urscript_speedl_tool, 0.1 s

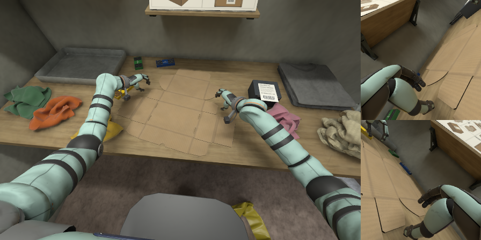R 181 519 456, -14 91 40, -30 -42 86, 52, tips 13 7 105, 18 72 106, 3 72 105. L -188 524 573, 28 91 32, -59 42 -69, 31, tips 12 -18 104, 18 -61 105, 3 -61 105. Base. Head 6 49. Camera 1374, -1 83 56, 100 1 0

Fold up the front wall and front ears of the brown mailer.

speedl(in_tool([-0.001, -0.038, 0.083, 0.00, 0.00, 0.00]), a=5) # right
rq_move(87) # right
set_thumb([0.000, 0.000, 0.000]) # right
set_index([0.000, 0.000, 0.000]) # right
set_middle([0.000, 0.000, 0.000]) # right
speedl(in_tool([0.006, 0.044, 0.080, 0.00, 0.00, 0.00]), a=5) # left
rq_move(157) # left
set_thumb([0.000, 0.000, 0.000]) # left
set_index([0.000, 0.000, 0.000]) # left
set_middle([0.000, 0.000, 0.000]) # left
set_base([0.000, 0.000, 0.00])
set_head([0.00, 0.00])
